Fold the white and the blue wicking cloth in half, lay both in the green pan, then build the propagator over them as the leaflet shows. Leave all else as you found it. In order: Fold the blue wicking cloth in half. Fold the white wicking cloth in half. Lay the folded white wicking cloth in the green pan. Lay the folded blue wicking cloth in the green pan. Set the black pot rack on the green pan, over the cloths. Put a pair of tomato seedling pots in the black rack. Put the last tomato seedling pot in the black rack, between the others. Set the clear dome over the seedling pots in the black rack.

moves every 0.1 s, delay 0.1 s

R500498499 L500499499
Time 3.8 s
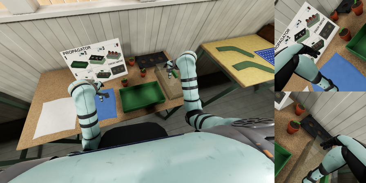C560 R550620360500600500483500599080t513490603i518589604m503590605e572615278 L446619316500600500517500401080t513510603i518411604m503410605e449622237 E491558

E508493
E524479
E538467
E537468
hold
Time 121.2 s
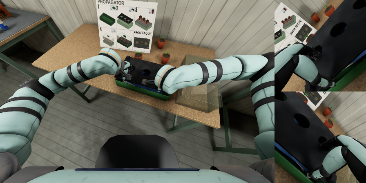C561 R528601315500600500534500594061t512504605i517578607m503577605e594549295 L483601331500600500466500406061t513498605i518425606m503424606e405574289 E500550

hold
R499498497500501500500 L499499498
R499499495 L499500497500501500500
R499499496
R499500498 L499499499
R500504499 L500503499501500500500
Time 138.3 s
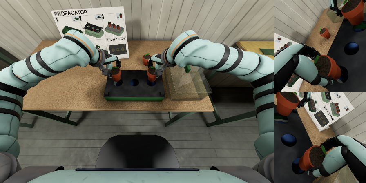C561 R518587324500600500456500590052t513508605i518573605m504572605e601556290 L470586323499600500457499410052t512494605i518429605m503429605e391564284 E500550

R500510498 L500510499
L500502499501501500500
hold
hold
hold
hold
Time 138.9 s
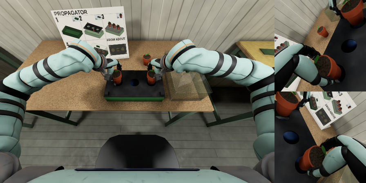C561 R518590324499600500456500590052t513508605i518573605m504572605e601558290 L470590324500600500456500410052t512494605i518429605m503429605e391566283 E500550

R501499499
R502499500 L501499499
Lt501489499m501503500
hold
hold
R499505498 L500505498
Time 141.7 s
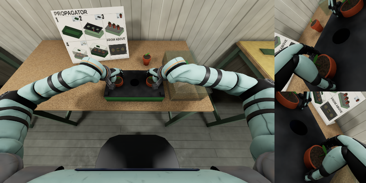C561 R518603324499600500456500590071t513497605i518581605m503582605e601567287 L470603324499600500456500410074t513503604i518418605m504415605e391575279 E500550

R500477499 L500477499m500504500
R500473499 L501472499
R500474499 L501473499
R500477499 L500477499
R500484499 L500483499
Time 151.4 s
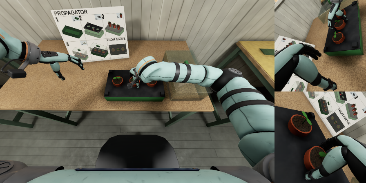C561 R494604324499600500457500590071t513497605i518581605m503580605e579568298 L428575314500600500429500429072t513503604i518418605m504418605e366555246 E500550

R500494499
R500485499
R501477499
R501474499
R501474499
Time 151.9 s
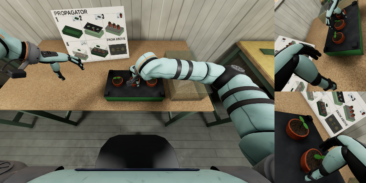C561 R494597324499600500457500590072t513497605i518581605m503581605e579563300 L428575314500600500429500429072t513503604i518418605m504418605e366555246 E500550

R501477499
R501484499
R501492499
hold
hold
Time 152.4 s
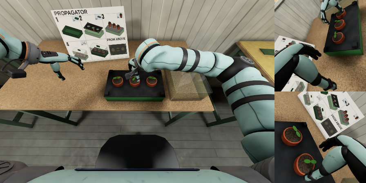C561 R494589324499600500457500590072t513497605i518581605m503582605e579558301 L428575314500600500429500429072t513503604i518418605m504418605e366555246 E500550

hold
hold
R511497501500495500500t500504499i500494500m500494500
R523495504500490500500t500510499i500488500m500488500
R533494507500487500500t500510499i500488500m500488500
R539493509500484500500t500512500i500488500m500488500
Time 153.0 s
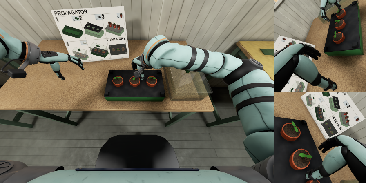C561 R503588326500600500445500584054t513505604i518572605m503572605e589559297 L428575314500600500429500429072t513503604i518418605m504418605e366555246 E500550

R541492509500482500500t500503500i500498500m500499500
R541493509500482500500t500507500i500496500m500498500
R541493510500482500500t500504500i500497500m500496500e528503478
R541493510501482500500
R540493509501481499500m500499500
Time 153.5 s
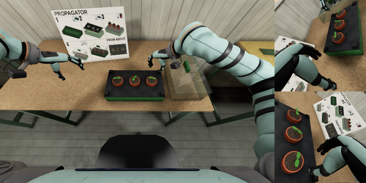C560 R525585332499600500420499560039t513513604i518565605m503565605e607560285 L428576314500600500429500429072t513503604i518418605m504418605e366555246 E500550

R540493509500481499500t500506500i500495500m500499500
R541493509500482500500t500501500i500499500
R541493509500482500500t500504500i500497500m500497500
R540493509500482499500t500499500i500502500m500499500
R540493509500482499500
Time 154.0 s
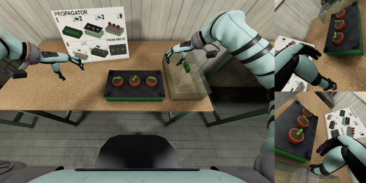C560 R549581338499600500403499526033t513516604i518562605m503563605e614558278 L428576314500600500429500429072t513503604i518418605m504418605e366555246 E500550

R540492509501482499500
R539494509501482499500
R533503508500484499500
R526513506500488499500
R515519503500494499500
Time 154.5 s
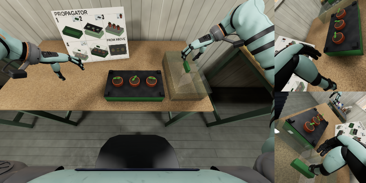C561 R567582343499600500400499499035t513515604i518564605m503563605e613556280 L428576314500600500429500429072t513503604i518418605m504418605e366555246 E500550

R505519500500498499500
R500511498
R499503498
hold
hold
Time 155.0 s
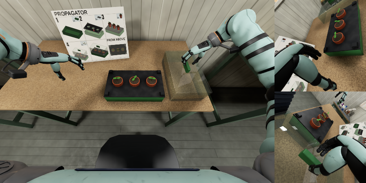C560 R568588343500600500400500497035t513515604i518564605m503563605e613559279 L428576314500600500429500429072t513503604i518418605m504418605e366555246 E500550

hold
hold
hold
R500499499
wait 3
R499504499
R499509500
R500510500
R500509499
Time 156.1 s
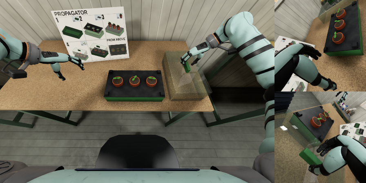C561 R567591344500600500400500497035t513515604i518564605m503563605e612561279 L428576314500600500429500429072t513503604i518418605m504418605e366555246 E500550

R500505499
hold
hold
Rt500502500i500497500m500497500
Rt500505500i500495500m500495500
Ri500495500
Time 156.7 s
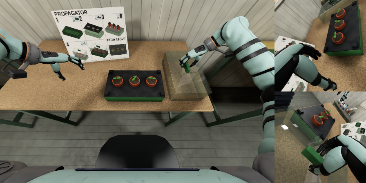C561 R567594344500600500400500497029t513518604i518560605m503560605e612562279 L428576314500600500429500429072t513503604i518418605m504418605e366555246 E500550

Rt500504500i500495500m500495500
Rt500504500i500495500m500495500
Rt500504500i500495500m500495500
Rt500504500i500495500m500495500
Rt500504500i500495500m500495500
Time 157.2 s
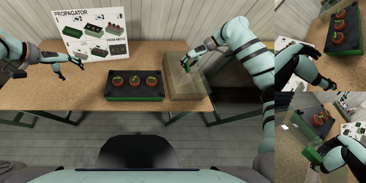C561 R567594344500600500400500497018t513523604i518554605m503554605e612562279 L428576314500600500429500429072t513503604i518418605m504418605e366555246 E500550

Rt500504500i500495500m500495500
Rt500504500i500494500m501500500
Rt500501500i500498500m500499500
Rt500508498i500495498m500497499
Rt501515495i499491496m500494498
Rt502519493i499488495m500494497
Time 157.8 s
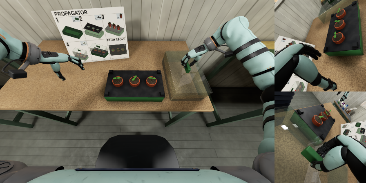C561 R567594344500600500400500497011t513526604i518550605m503550605e612562279 L428576314500600500429500429072t513503604i518418605m504418605e366555246 E500550

hold
Rt502519493i499487495m500493497
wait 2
R500486499 L500497499
R500473499 L500494499
R500462498 L500485498
R499455498 L499477498
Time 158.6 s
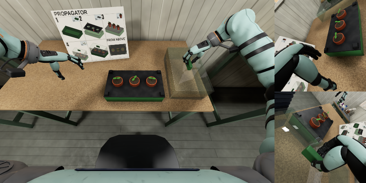C561 R567584343500600500400500497010t513527604i517550605m503550605e612557280 L428573314500600500429500429072t513503604i518418605m504418605e366553246 E500550

R499453498 L500474498
R498453498500501500500 L500473498
R493455497500505500500 L499475499
R486460496500508500500 L500479499e502492507
R480473494500512500500t500519493 L500488498
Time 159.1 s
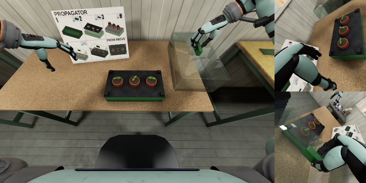C561 R564560343500600500400500504010t513527604i517550605m503550605e612544282 L428560314500600500429500429072t513503604i518418605m504418605e366544248 E500550

R476487492500515500500 L499498498
R475495492500515501500 L499503499
R476499492500515501500 L500504499
R476500492500516501500 L500505498
R475500492501516501500 L500505498
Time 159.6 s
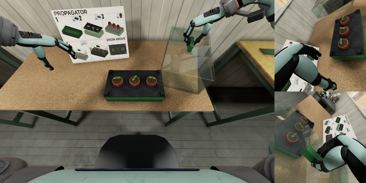C561 R551558339500600500406500533010t513527604i517550605m503550605e613542280 L428561314500600500429500429072t513503604i518418605m504418605e366545248 E500550

R475499492501515500500 L500505498
R475499493500515500500 L500505499
R475499493500515501500 L500505499
R475499492500515501500e492498508 L500505498
R476499492500516500500 L500505498
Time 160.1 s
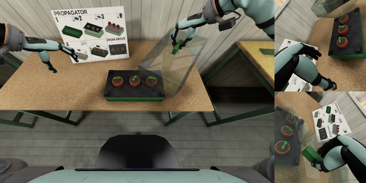C561 R536559335500600500419500559010t512527604i517550605m503550605e611540282 L428565314500600500429500429072t513503604i518418605m504418605e366547247 E500550

R476499492500516500500 L500505498
R476499492500515501500 L500505498
R476499492500515501500 L500504499
R475499492500516500500 L500505499
R475499493500516500500 L500505499
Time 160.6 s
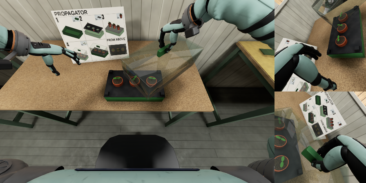C561 R521560332500600500443500582010t512527604i517550605m503550605e604535288 L428569314500600500429500429072t513503604i518418605m504418605e366550247 E500550

R476499493500515500500 L500505498
R476499492500515500500 L501505498
R476499491500516501500 L501504499
R476499492500516501500 L501504498
R475499492500515500500 L500505498
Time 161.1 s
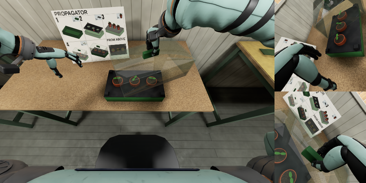C561 R508561328500600500470500595010t512527604i517550605m503550605e590527296 L428572314500600500429500429072t513503604i518418605m504418605e366552246 E500550

R476498492500515500500 L500505499
R476499493500516500500 L501504499
R477501493500515500500 L501504498
R482509493501512501500 L501503498
R487518494501509501500e478506507 L501502499
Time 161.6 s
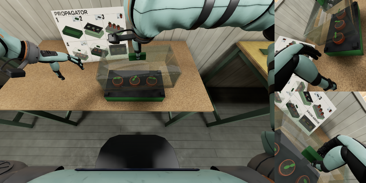C561 R496564325500600500496500600010t512527604i517550605m503550605e573518300 L428576314500600500429500429072t513503604i518418605m504418605e366554246 E500550

R494521496500505500500
R499520499
R501510499
hold
R501498498
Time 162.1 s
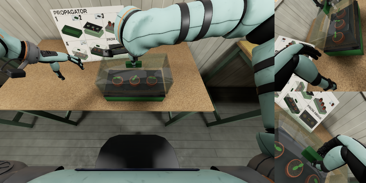C561 R494571324501600500499500600010t512527604i517550605m503550605e569521301 L428575314500600500429500429072t513503604i518418605m504418605e366554245 E500550

hold
hold
L501499499
hold
R502497499 L502498498
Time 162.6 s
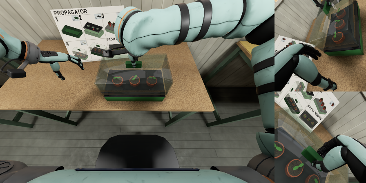C561 R494571324501600500499500600010t512527604i517550605m503550605e569521301 L428575314500600500429500429072t513503604i518418605m504418605e366554245 E500550

hold
hold
hold
R502503498501500501500
R503508498501500502500
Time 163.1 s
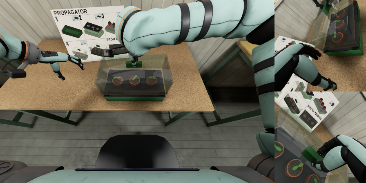C561 R494572324500600500499500600010t512527604i517550605m503550605e570522301 L428575314500600500429500429072t513503604i518418605m504418605e366554245 E500550

R502510498
R501510499
R501506499
hold
hold
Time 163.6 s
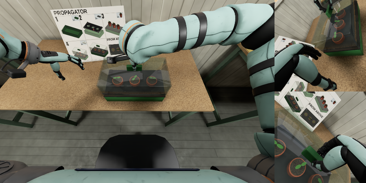C561 R495577324499600501499499600010t512527604i517550605m503550605e570525302 L428575314500600500429500429072t513503604i518418605m504418605e366554246 E500550

hold
R501500499t500510497i500493498m501496499 L501499499
Rt500501500i500499500m500499500
Rt500499500i500501500m500501500
Rt500499500i500502500m500502500
Rt500499500i500502500m500503500
Rt500498500i500503500m500503500
Rt500492500i500508500m500508500
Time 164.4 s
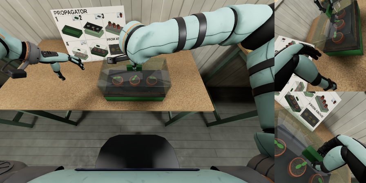C561 R495577324499600501499499600016t512524605i517553606m503553606e570525302 L428575314500600500429500429072t513503604i518418605m504418605e366554246 E500550

Ri500509500m500509500
Rt501495500
Ri501504500
Rm501501500
hold
R501493499
